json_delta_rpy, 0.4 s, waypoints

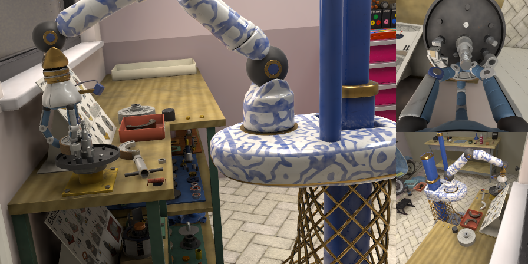R 579 118 916, -4 -1 -100, 40 92 -2, 10, tips 0 -4 146, 4 5 147, -27 13 145. Camera 325 1209 1225, -5 -96 -28, -99 8 -7

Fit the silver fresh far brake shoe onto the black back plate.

{"arm": {"position": {"x": 0.1, "y": 0.2, "z": -21.9}, "grip": 0.16, "thumb": {"thumb_x": 0.0, "thumb_y": 24.5, "thumb_z": -17.5}, "index": {"index_x": -31.3, "index_y": -20.5, "index_z": -30.0}, "middle": {"middle_x": 31.3, "middle_y": -16.1, "middle_z": -17.8}}}
